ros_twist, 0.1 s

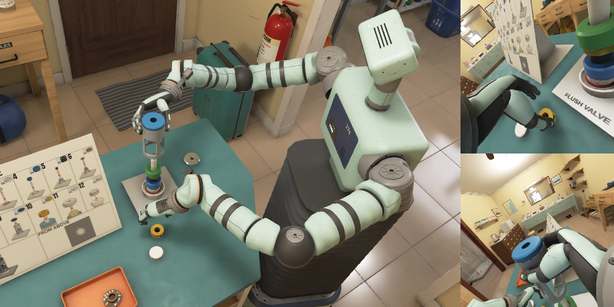R 627 -2 302, -4 96 -26, 100 4 0, 52, tips 13 8 104, 18 72 105, 3 73 105. L 624 120 60, 2 -17 -99, -99 -14 1, 51, tips 13 -7 105, 18 -71 105, 3 -72 105. Base. Camera 667 737 1105, -21 -61 -76, -98 16 15

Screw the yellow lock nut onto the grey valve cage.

right_twist: {linear: {x: 0.001, y: -0.005, z: 0.000}, angular: {x: 0.00, y: 0.00, z: 0.00}}
right_gripper: {position: 0.038}
right_thumb: {thumb_x: 0.000, thumb_y: 0.000, thumb_z: 0.000}
right_index: {index_x: 0.000, index_y: 0.000, index_z: 0.000}
right_middle: {middle_x: 0.000, middle_y: 0.000, middle_z: 0.000}
left_twist: {linear: {x: -0.006, y: 0.050, z: -0.038}, angular: {x: 0.46, y: 0.00, z: 0.11}}
left_gripper: {position: 0.052}
left_thumb: {thumb_x: 0.000, thumb_y: 0.000, thumb_z: 0.000}
left_index: {index_x: 0.000, index_y: 0.000, index_z: 0.000}
left_middle: {middle_x: 0.000, middle_y: 0.000, middle_z: 0.000}
cmd_vel: {linear: {x: 0.000, y: 0.000}, angular: {z: 0.00}}
